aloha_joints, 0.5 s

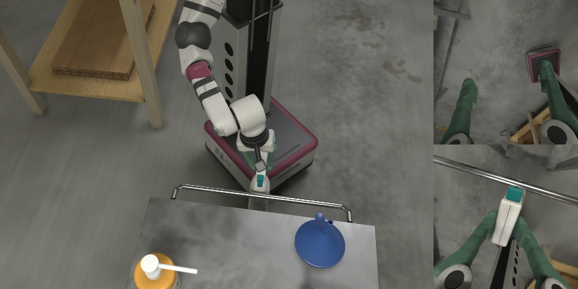R joints 11 42 66 -128 76 -149, 415 -390 886, 14 14 -98, -70 -69 -20, 24. L joints 53 46 53 -144 113 169, 533 382 1120, 0 0 -100, 0 -100 0, 100. Torso joints 899. Camera 810 -795 1800, -46 31 -83, 59 81 -3
[0.921, 0.796, 0.932, -2.521, 1.973, 2.949, 1.00, 0.188, 0.741, 1.153, -2.229, 1.333, -2.606, 0.24, 0.899]

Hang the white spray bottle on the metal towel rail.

[0.915, 0.801, 0.938, -2.514, 1.974, 2.950, 1.00, 0.236, 0.704, 1.019, -2.292, 1.240, -2.685, 0.00, 0.899]
